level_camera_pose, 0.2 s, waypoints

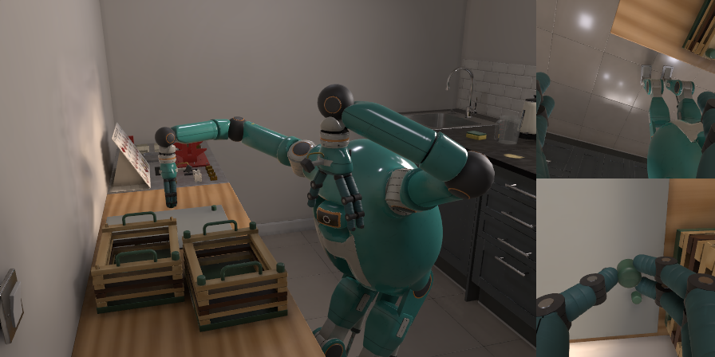R -360 596 1591, 2 100 -6, 25 -6 -97, 13, tips 0 -14 145, 12 15 146, -12 16 146. L 131 383 944, 0 100 0, -52 0 85, 126, tips 0 75 145, 12 -74 147, -12 -74 147. Base. Camera 1552, -1 31 95, 100 2 0
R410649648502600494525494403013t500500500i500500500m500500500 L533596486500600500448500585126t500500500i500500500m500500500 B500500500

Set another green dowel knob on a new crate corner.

R413646636500600497525497403000t500508497i500493498m500493498
